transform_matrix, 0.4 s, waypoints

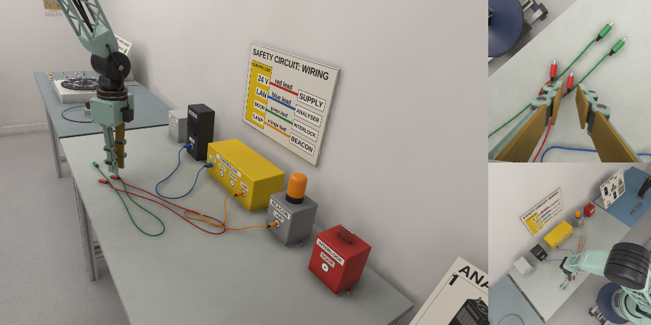R 619 -102 63, 0 3 -100, 97 23 0, 26. Base. Camera -106 -872 626, 82 34 -46, 43 -90 11
matrix: -0.226 0.974 -0.002 0.619 0.974 0.226 0.030 -0.102 0.030 0.005 -1.000 0.063; gripper: 0.026
base: 0.000 0.000 0.000

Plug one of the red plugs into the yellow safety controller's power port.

matrix: -0.197 0.980 -0.003 0.619 0.980 0.197 0.024 -0.101 0.024 0.001 -1.000 0.028
